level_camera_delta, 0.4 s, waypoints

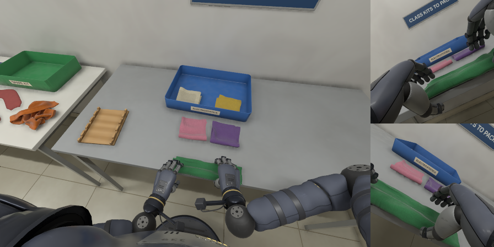R 127 595 214, -8 91 40, 16 -39 91, 62, tips 15 9 125, 21 86 125, 4 86 126, -13 86 122, -28 88 109. L -25 614 214, 35 76 55, -15 62 -77, 57, tips 15 -11 124, 21 -83 125, 4 -83 125, -13 -84 122, -28 -86 109. Base. Head 10 52. Camera 641, 0 79 61, 100 0 0

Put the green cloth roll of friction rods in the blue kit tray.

R545522478520497506496t500501500i500498500m500499500r500499500l500499500 L536502509489500502501t500501500i500499500m500499500r500499500l500500500 B500500500 E500500
